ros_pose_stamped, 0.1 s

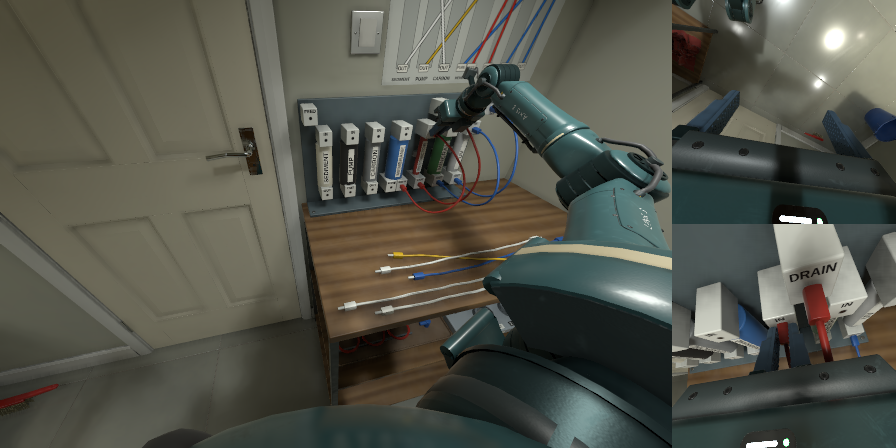R 521 -700 263, 69 -24 -69, -35 -94 -2, 14. L 301 378 210, 0 0 -100, 1 100 0, 110. Base. Head -34 38. Camera 101 -49 460, 65 -44 -62, -56 -83 0
right_pose: {position: {x: 0.5214, y: -0.7000, z: 0.2627}, orientation: {x: 0.903, y: -0.167, z: 0.392, w: 0.063}}
right_gripper: {position: 0.0136}
left_pose: {position: {x: 0.3012, y: 0.3782, z: 0.2100}, orientation: {x: 0.004, y: 1.000, z: -0.002, w: 0.001}}
left_gripper: {position: 0.1100}
base: {forward: 0.0000, left: 0.0000, turn_left: 0.000}
head: {pan: -0.591, tilt: 0.662}

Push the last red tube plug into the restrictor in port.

right_pose: {position: {x: 0.5188, y: -0.6977, z: 0.2629}, orientation: {x: 0.898, y: -0.165, z: 0.402, w: 0.064}}
right_gripper: {position: 0.0000}
left_pose: {position: {x: 0.3009, y: 0.3785, z: 0.2097}, orientation: {x: 0.004, y: 1.000, z: -0.002, w: 0.001}}
base: {forward: 0.0003, left: -0.0002, turn_left: 0.000}
